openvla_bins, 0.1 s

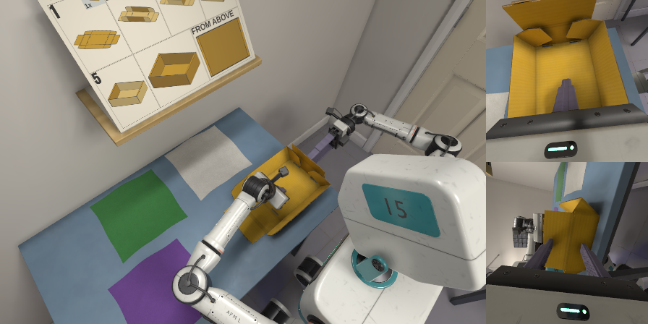R 249 -5 1075, -72 68 -11, 20 36 91, 71. L 142 107 1066, 41 12 90, 67 64 -39, 0. Base. Camera 969, 2 -54 -84

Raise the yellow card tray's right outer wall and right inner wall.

128 127 127 125 125 130 168 128 128 128 128 128 128 0 128 128 128
